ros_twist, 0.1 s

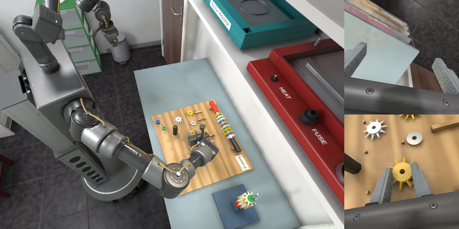R 531 -364 34, 20 74 -64, 96 -26 0, 31. L 350 189 334, 0 0 -100, 0 100 0, 110. Base. Camera 144 -731 1017, 30 46 -83, 84 -54 1

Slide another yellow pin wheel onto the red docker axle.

right_twist: {linear: {x: -0.011, y: -0.108, z: 0.166}, angular: {x: 0.00, y: -0.01, z: -0.45}}
right_gripper: {position: 0.000}
left_twist: {linear: {x: 0.000, y: 0.000, z: 0.000}, angular: {x: 0.00, y: 0.00, z: 0.00}}
left_gripper: {position: 0.110}
cmd_vel: {linear: {x: 0.000, y: 0.000}, angular: {z: 0.00}}
